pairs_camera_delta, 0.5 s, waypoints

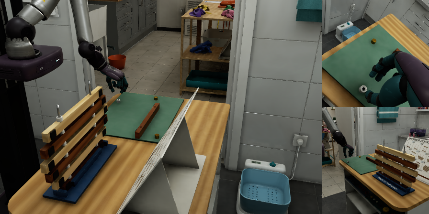R -205 -82 1570, 1 84 54, 100 1 -3, 27, tips 15 26 124, 24 68 125, 6 68 126, -10 40 66, -21 39 60. Base. Camera 689, 0 -90 -44

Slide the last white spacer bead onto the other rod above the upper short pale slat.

position x=+1 y=+45 z=+24 rotation rx=-0.6 ry=+3.9 rz=+2.3 thumb thumb_x=+0 thumb_y=+0 thumb_z=+0 index index_x=+0 index_y=+0 index_z=+0 middle middle_x=+0 middle_y=+1 middle_z=+0 ring ring_x=+0 ring_y=+0 ring_z=+0 little little_x=+0 little_y=+0 little_z=+0 | base forward=+0 left=+0 turn_left=+0.0
